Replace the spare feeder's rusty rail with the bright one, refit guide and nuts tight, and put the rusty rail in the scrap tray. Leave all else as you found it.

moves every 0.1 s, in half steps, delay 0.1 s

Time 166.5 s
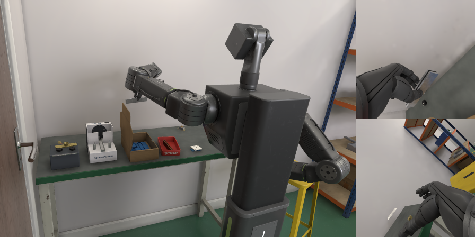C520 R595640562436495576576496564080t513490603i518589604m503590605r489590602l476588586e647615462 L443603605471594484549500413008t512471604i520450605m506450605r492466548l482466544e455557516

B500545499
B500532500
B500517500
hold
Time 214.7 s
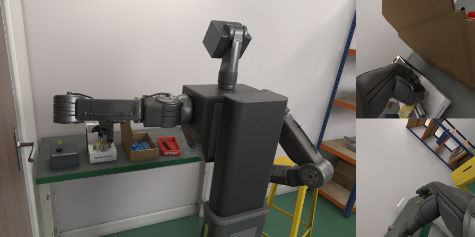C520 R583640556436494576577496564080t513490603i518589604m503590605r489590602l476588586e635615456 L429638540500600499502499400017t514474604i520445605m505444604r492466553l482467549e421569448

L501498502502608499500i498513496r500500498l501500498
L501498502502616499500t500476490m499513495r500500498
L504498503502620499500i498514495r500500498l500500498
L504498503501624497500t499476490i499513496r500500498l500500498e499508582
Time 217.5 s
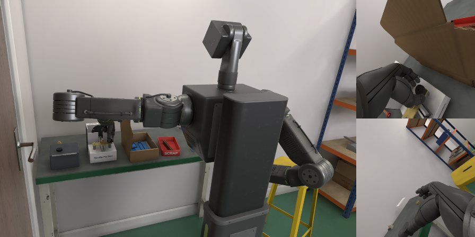C520 R583640556436494576577496564080t513490603i518589604m503590605r489590602l476588586e635615456 L429636541500600499514499401027t513480604i520441605m505441605r492466553l482467548e421569448

Ll500500501
hold
Lr500500501
Ll501501501
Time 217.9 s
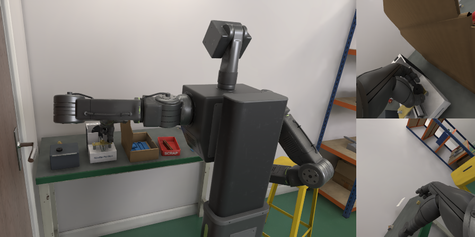C520 R583640556436494576577496564080t513490603i518589604m503590605r489590602l476588586e635615456 L429637541500600500526500403027t513480604i520441605m505441605r492466555l482467550e421569449

L500500500t500498501i500501501m500503500
L500500500500502500500t500496501i500504501m500505500
L498500501500504500500t500496500m500505500
L498498501500510500500m500502500
L500498500500518500500t500492498i499504499m500503499r500500499
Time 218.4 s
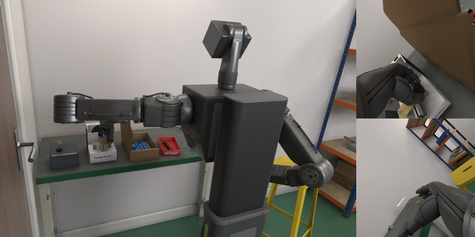C520 R583640556436494576577496564080t513490603i518589604m503590605r489590602l476588586e635615456 L429637541500600500524500403021t513478605i520444606m505445606r492466556l482468550e421569448

L502500499500548500500t501485495i499506497m500506497r500500497l500500498
L502500499500576500500t501484495l501500498
L500500500500600500500t501483495i499507498m500507497
L501498502500610500500t501481493i498509497m500509496r500500498l501500498
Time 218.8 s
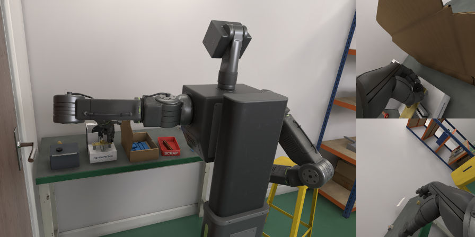C520 R583640556436494576577496564080t513490603i518589604m503590605r489590602l476588586e635615456 L429638541500600499479499402017t515475604i520445605m505446605r492466553l483468548e421569449

L504498503502616499500t500478492i498511497m500510496r500500498
L504498503502620499500t500476490i498513496m500512495r500500498l500500498
L504498503504624498500t500475490r500500498l500500498e499510582
L505496502502626499500t500475489r500500498
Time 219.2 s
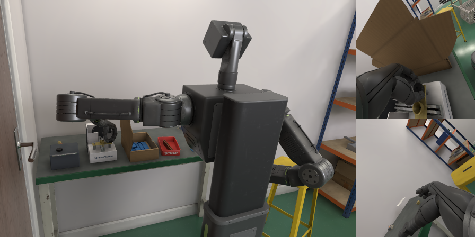C520 R583640556436494576577496564080t513490603i518589604m503590605r489590602l476588586e635615456 L428638541499600500426499432016t515475604i520445605m505446604r492466551l483467546e420571458

L505496502501620497500r500500498l500500498
L505498502499606498500t499477490i498512496m499510495r500500498l500499498e513506593
L508498503499592498500t499478491i498511496r500499498e515486594
Re500500500 L507498501498572501500t498480493i498510497m500509497e518462582
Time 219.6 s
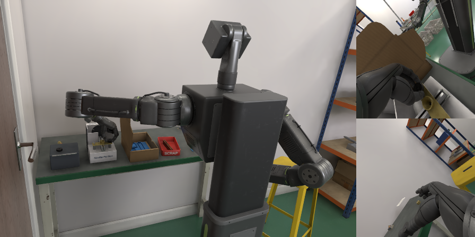C520 R582640556436495576577496564080t513490603i518589604m503590605r489590602l476588586e635615456 L429638541501600501400501497016t515475604i520446605m504447604r492466548l482467544e422571474

L505496502499546503500m501507497l500499499
Lt498478492r499499499
Lt498479492i498509497
Lt497481493l500499500
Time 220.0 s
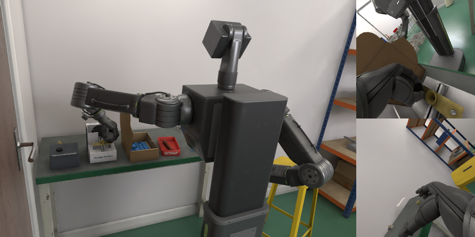C520 R583640556436495576577496564080t513490603i518589604m503590605r489590602l476588586e635615456 L429638541501600501401501511017t515475604i520445605m505447604r491465547l482466543e423567481

Li499509497m499507497r500499499
L505496502498494501500t498490497i500505499m500504499r500499500
L505494502498484501500t500499500i500501500m500501500r500501500l500501500
L504490500498458501500t500501500i499499500m501499500r500501500l500501500e492490464
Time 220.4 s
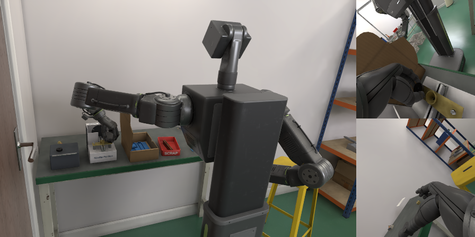C520 R583640556436495576577496564080t513490603i518589604m503590605r489590602l476588586e635615456 L429638541501600500400501507018t515476604i521445605m505446605r491465547l482465543e423567480

L504486498499418503500t500501500i499498500m500498500
L503480496499382503500t500501500i500497500m500497500
L502478495500362500500t500501500i500497500m500496500
L502478495502360499500t501501499
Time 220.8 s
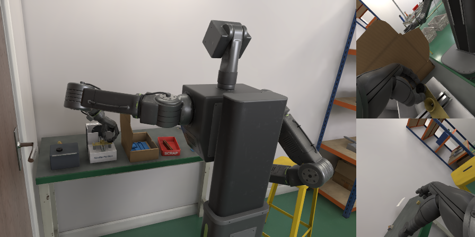C520 R583640556436494576577496564080t513490603i518589604m503590605r489590602l476588586e635615456 L429635541499600499413499451023t515479605i520442605m505444605r492466547l481466543e420565465

L504486498502368499500t499502500r500500502l501500501
L504494500502374499500m500498500r500501503l501501502e502508420
L507502501502382499500t498501500r500501506l501501505
Re499500498 L506506499502384499500m500499501e505524458
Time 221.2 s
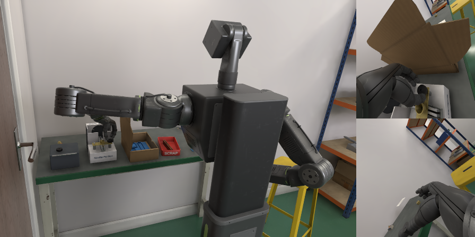C520 R583640556436494576577496564080t513490603i518589604m503590605r489590602l476588586e635615456 L429634541499600498471498404027t514481604i520441605m506441605r492466550l482467545e421566450

L504510500504398500500i500499500
L501518502504420500500t499500500r500500502
L499518503503448501500r500500502l500500501
Ll500500501
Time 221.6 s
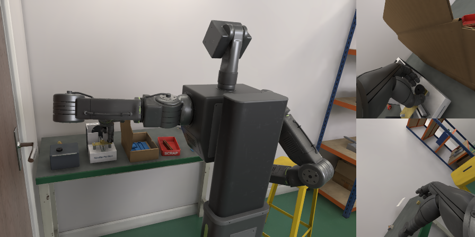C520 R583640556436494576577496564080t513490603i518589604m503590605r489590602l476588586e635615456 L429637541500600500524500403028t513481604i520440605m506441606r492467554l482467548e421569448

L501504502501490502500l500500502
hold
hold
hold
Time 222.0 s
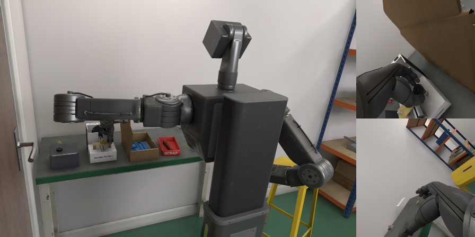C520 R583640556436494576577496564080t513490603i518589604m503590605r489590602l476588586e635615456 L429637541500600500526500403028t513481604i520440605m506441606r492467555l482467550e421569449

L499498498500502500500t500496500i500504500m500506500
L499498498500504500500
L499498498500510500500t500496500i500504500
L502498499500518500500t499500500m500501499
L502500499497548499500t500489497i499504499m499505497l500500499
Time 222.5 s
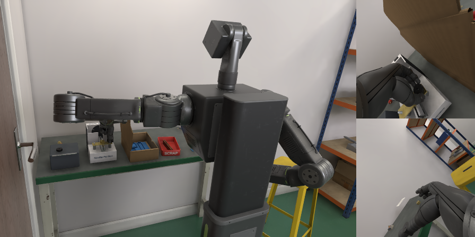C520 R583640556436494576577496564080t513490603i518589604m503590605r489590602l476588586e635615456 L429637541500600500521500402021t513479605i520445605m506446606r492467555l482467550e421569448

L502500499497576499500t501479493i499509497m499510495r500500498l500500498
L500500500500600500500t502475491i499511497m499513495l501500498
L501498502503610501500t502475490i499512496m500514495r500500497l501500498
L503498501502616499500t502475490l501500498
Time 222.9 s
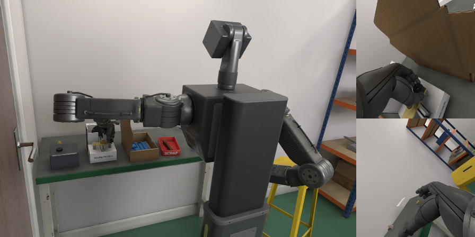C520 R583640556436494576577496564080t513490603i518589604m503590605r489590602l476588586e635615456 L429638541499600499471499404016t514475604i520446605m505447605r492467553l483467548e421569450

L505498502502620499500t501474489i498514495m500514494r500500498
L505498502501624497500t501474490r500500498l500500498
L505498502501626497500t501476491i498513496m499513495r500500498l500500498
L507498501501620497500t501478492i498511496m499511495r500500498e509510600
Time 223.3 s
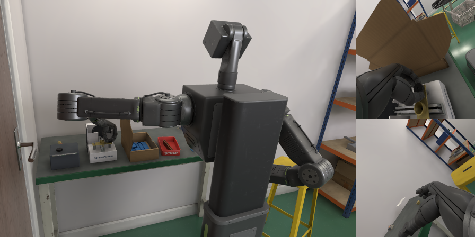C520 R583640556436495576577496564080t513490603i518589604m503590605r489590602l476588586e635615456 L429638541500600500415500447016t514476604i521446605m505448605r492467551l482467546e420571463

L507498501502606499500t500481493i498509497m499509496r500500498l500500498
L507498501500592500500t499483495i498507498m500508497r500499498l500499498e516486585
Re502500499 L505498502500572500500t499486496i499506498m500506498e517464578
L504496500499544503500t498486496m500505498
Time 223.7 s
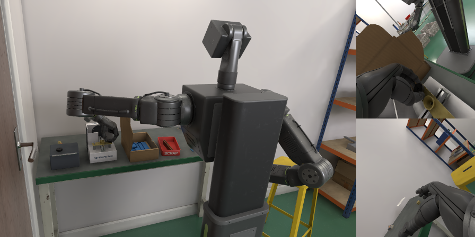C520 R582640556436495576577496564080t513490603i518589604m503590605r489590602l476588586e635615456 L429638541501600501400501502017t514477604i520447605m505449605r492466548l482466543e423570477

L503498501499520503500t498486496i499505499r500499499l500499499
Lt498485495
Lt498483495i499507498m500506498
L504498500t498481494i499508497m500507497r499499499
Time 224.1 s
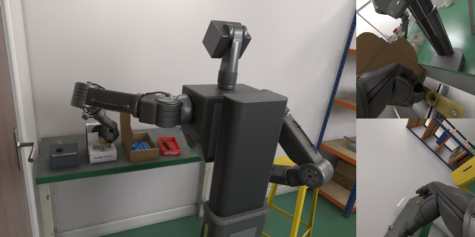C520 R583640556436495576577496564080t513490603i518589604m503590605r489590602l476588586e635615456 L429638541501600500401501511017t515477604i520446605m505448605r492465548l482465543e423567481

L504496500498494501500t498490497i499505498m500504498r500499500
L504496500498484501500t500499500i499500500m500501500r500500501
L503492501501456502500t500501500i500499500m500499500r500501500
L502486499501416502500t500501500i500498500m500498500r500501500e484486424
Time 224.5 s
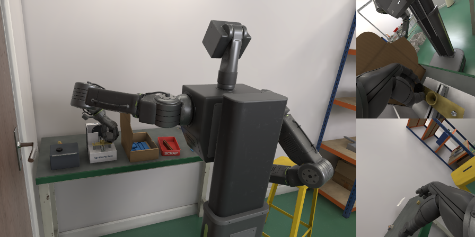C520 R583640556436495576577496564080t513490603i518589604m503590605r489590602l476588586e635615456 L429637541501600500400501502020t515479605i520446605m505448605r492465548l482465543e423567479

L501480497501382502500t500501500i500497500m500497500e480490390
L502476495500364500500t500502500i500497500m500497500
L503480496500360500500t500502500i500497500m500497500
L504486498502366499500t499501500m500495500r500500503l500500502
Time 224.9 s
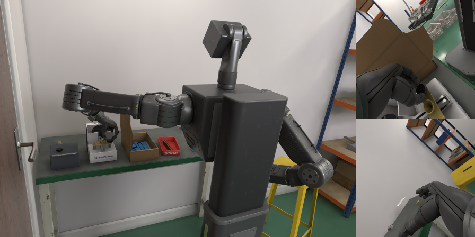C520 R583640556436494576577496564080t513490603i518589604m503590605r489590602l476588586e635615456 L429635541499600499418499443024t514480605i520443605m505445605r492466547l482465543e420565460

L504494500502374499500l500501502
L504500500503382501500i500499500r500501506l500502505e503510441
Re501502497 L507504501503388501500t499500500l500501503e504522461
L505510502504398500500
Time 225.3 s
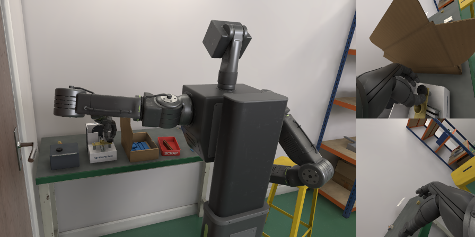C520 R583640556436494576577496564080t513490603i518589604m503590605r489590602l476588586e635615456 L429634541499600498479498402028t514481605i520441605m505441605r492466552l482467546e421567449

L501516502504420500500r500500502l500500501
L499518503504446500500r500500502l501501503
hold
hold
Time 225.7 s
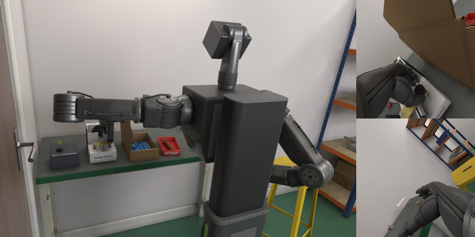C520 R583640556436495576577496564080t513490603i518589604m503590605r489590602l476588586e635615456 L429637541500600500525500403028t513481605i520441605m505441605r492467555l482468549e421569449

hold
L502500499
hold
Lt500494500i500504500m500505500
L499498498500502500500
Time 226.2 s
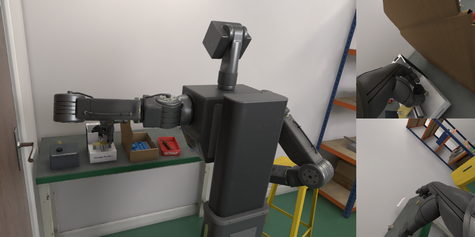C520 R583640556436494576577496564080t513490603i518589604m503590605r489590602l476588586e635615456 L429638541500600500525500403027t513481605i520441605m505441605r492467555l482468550e421569449

L499498498500506500500m500505500
L499498498500510500500t499500500i500504501m500503500
L499500498498528501500t500493498i500501500m500503499
L501500497498560501500t500485495i499505498m500506497r500500498l500500498
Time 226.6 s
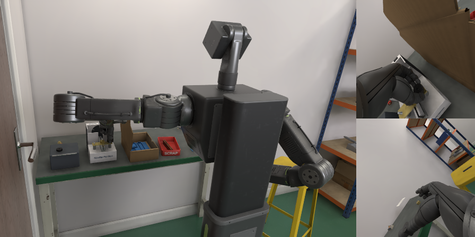C520 R583640556436494576577496564080t513490603i518589604m503590605r489590602l476588586e635615456 L429638541500600500515500401019t514477605i520446605m505446605r492467555l482468550e421569448

L502500499498588501500t500487496i499503498m500505497
L500500500500604500500t500487496i499505498m500506497r500500497l501500498
L501498502502612499500t500483494i499508497m500509496l501499498
L502498504502618499500t500480493i499510497m500511496r500500498
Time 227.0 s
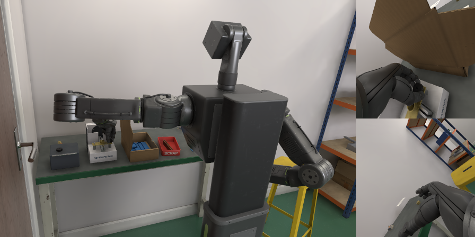C520 R583640556436494576577496564080t513490603i518589604m503590605r489590602l476588586e635615456 L429638540499600499456498410017t515475604i520446604m505445604r492467553l483467547e420569451

L502498504503622496500t500477491i499511496m500512495r500500498l500500498
L504496503501626497500t500475489i498512496m499513494r500500498l500500498
L504496503501624497500r500500498
L506496504501614497500r500500498l500500498
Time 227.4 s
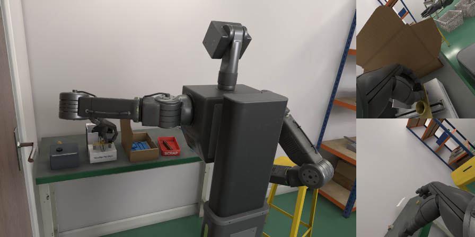C520 R583640556436495576577496564080t513490603i518589604m503590605r489590602l476588586e635615456 L428638541500600500408500462016t516474604i519446604m504446604r492467550l483467545e420571464

L506496504499598498500r500500498l500499498e514500591
Re498498501 L508498503500586500500e519470593
L506496504498562501500t497476490m500511495r499499499e514460573
Li499510497m500510496l500499499
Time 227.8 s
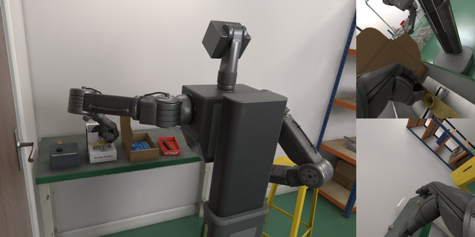C520 R582640556436495576577496564080t513490603i518589604m503590605r489590602l476588586e635615456 L429638541501600501400501505016t516475604i519447604m504447604r492467549l482466543e423569478

hold
Lt496477490r500499499
L505496502t495478491i499509497m501509496l500499500
Lt496481494i499508498m500508497
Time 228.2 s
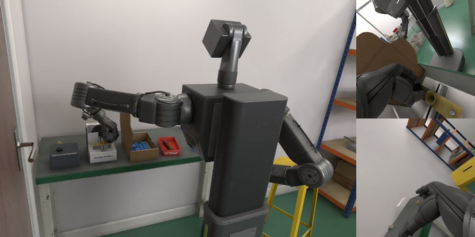C520 R583640556436494576577496564080t513490603i518589604m503590605r489590602l476588586e635615456 L429638541501600500401501510016t515475604i519446605m505447604r492465548l482465543e423567481

L505496502500492500500t498492498i500503499m500504499
L505494502500478500500t501500500i500499500m499500500r500501501l500501500
L505488502501442502500t501501500m500499500e490488450
L504482500499402503500t501501500i500498500m500498500e482490409
